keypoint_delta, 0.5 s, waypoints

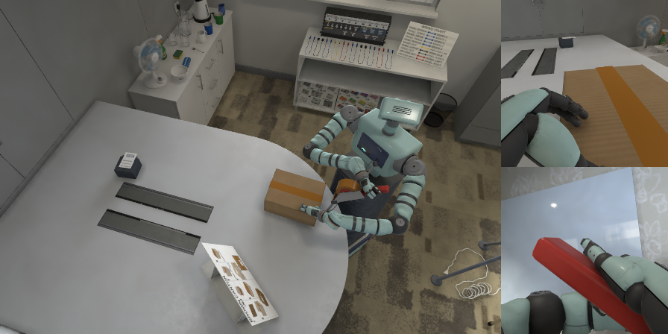R 586 1382 772, 68 42 -59, -45 -40 -80, 0, tips 55 81 65, 18 34 67, 4 34 62. L 290 1567 834, 5 74 67, 99 3 -10, 65, tips 13 -1 104, 18 -78 106, 3 -78 105. Base. Camera 2758, -1 82 57, 100 2 0

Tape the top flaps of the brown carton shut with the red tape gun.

R488490501501499502500500501t500499502i500500495m500502493 L499498499500497499509502498t500497500i500502500m496501501 B500500500
